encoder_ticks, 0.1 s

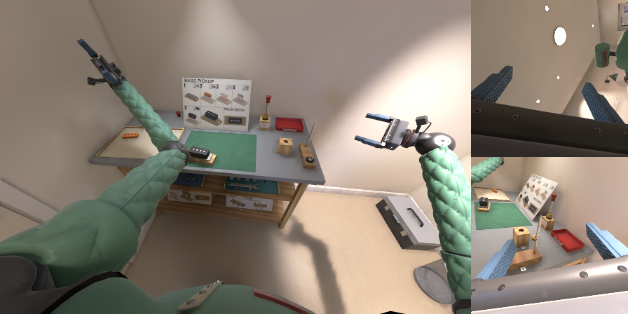R joints 10 45 12 105 -66 62 -80, 746 -462 225, 54 84 -7, 77 -47 43, 110. L joints 61 3 51 68 -26 112 -86, 742 594 447, -64 -34 69, -41 -61 -68, 110. Torso joints 725. Base. Camera 144 9 604, 70 8 -71, 11 -99 0
2165,2554,2185,3240,1299,2751,1139,110,2747,2087,2625,2824,1751,3318,1071,110,725,0,0,2048

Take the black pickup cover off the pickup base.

2165,2554,2185,3240,1299,2751,1139,110,2747,2087,2626,2824,1750,3318,1070,110,725,0,0,2048
